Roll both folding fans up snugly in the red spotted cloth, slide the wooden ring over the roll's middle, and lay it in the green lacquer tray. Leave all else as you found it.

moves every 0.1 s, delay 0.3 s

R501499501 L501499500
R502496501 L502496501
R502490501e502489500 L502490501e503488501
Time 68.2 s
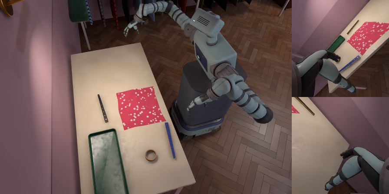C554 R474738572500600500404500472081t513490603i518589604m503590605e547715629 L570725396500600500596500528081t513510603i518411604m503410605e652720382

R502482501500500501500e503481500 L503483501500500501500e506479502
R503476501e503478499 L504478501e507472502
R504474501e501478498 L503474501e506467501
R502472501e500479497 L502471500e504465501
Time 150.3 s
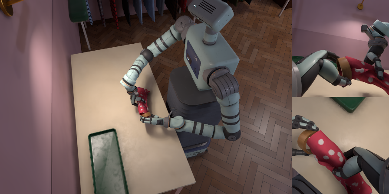C554 R496762427579561502440577479016t513523604i518551605m503553605e502726500 L500759403425536556566547559057t511495604i518425606m503426605e619748373

L498492502492491506500
L499495502495495504500
hold
hold
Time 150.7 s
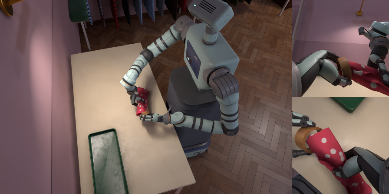C554 R496762427579561502440577479016t513523604i518551605m503553605e502726500 L499756403415534540553560561057t511495604i518425606m503426605e618750380

hold
hold
L500502500504502497500
L500506499507503495500
L500507498508504495500t504472496
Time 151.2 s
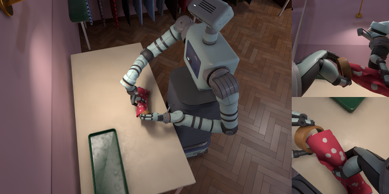C554 R496762427579561502440577479016t513523604i518551605m503553605e502726500 L499755403414534538551561560057t511495604i518425606m503426605e618750380

L500507498509505494500
L499508497509505494500
L499508498508506494500
L499508498508507493500
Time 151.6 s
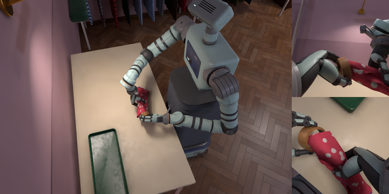C554 R496762427579561502440577479016t513523604i518551605m503553605e502726500 L498759402420535548559549564057t513495605i518425606m503426604e618750380

L499508498508508493500
L499508497508508493500
L500507498507508494500
L501504499504505496500
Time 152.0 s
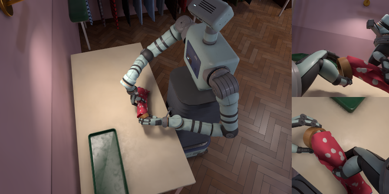C554 R496762427579561502440577479016t513523604i518551605m503553605e502726500 L498762401427536559569536563057t513495605i518425606m503426604e615748370

Lt501472496
hold
hold
hold
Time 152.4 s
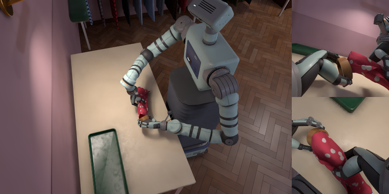C554 R496762427579561502440577479017t513523604i518551605m503553605e502726500 L498765401436535568576526559057t513495605i518425606m503426604e612745362

L497498500502505498500
L494498499504511495500
L494498499504514495500
L496497500503514496500
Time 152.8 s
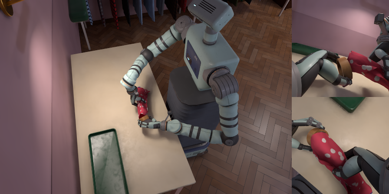C554 R496762427579561502440577479017t513523604i518551605m503553605e502726500 L498765401436535569577525559057t513495605i518425606m503426604e611744360

L497495501502515497500
L498495502502515498500
L499494502501514498500
L499493502501512498500
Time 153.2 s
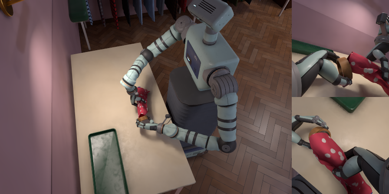C554 R496762426579561502440578479017t513523604i518551605m503553605e502726500 L496765401454535582589517543057t513495605i518425606m503426604e601737347

L499492503500509498500
L501492504500506498500
hold
hold
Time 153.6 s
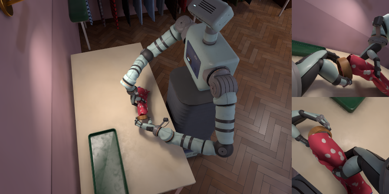C554 R496762427579561502440577479017t513523604i518551605m503553605e502726500 L495763402472534590596513525057t513495605i518425606m503426604e594732341

hold
L503497502499501500500
L505495502499502500500
L505494502499502501500
